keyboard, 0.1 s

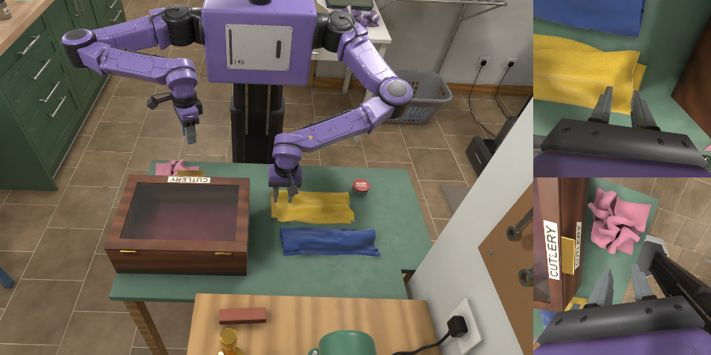R -206 757 866, -1 100 0, -43 0 90, 34. L 84 891 742, 0 100 1, -100 0 0, 34. Base. Camera 931, 3 73 68, 100 -4 0

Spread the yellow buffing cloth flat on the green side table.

L> f3
